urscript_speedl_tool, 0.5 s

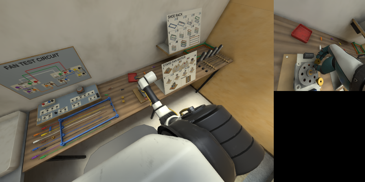R 82 659 544, -1 100 0, 5 0 100, 21, tips 16 29 124, 24 65 125, 6 65 125, -9 40 58, -22 40 52. Base. Head -29 55. Camera 1553, 0 82 57, 100 0 0

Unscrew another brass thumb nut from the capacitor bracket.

speedl(in_tool([0.002, 0.002, 0.000, 0.00, -0.01, 2.21]), a=5)
rq_move(193)
set_thumb([-0.001, -0.002, 0.000])
set_index([0.000, 0.000, 0.000])
set_middle([0.000, 0.000, 0.000])
set_ring([0.001, 0.000, 0.010])
set_little([0.000, -0.003, 0.007])
set_base([0.000, 0.000, 0.000])
set_head([0.00, 0.00])
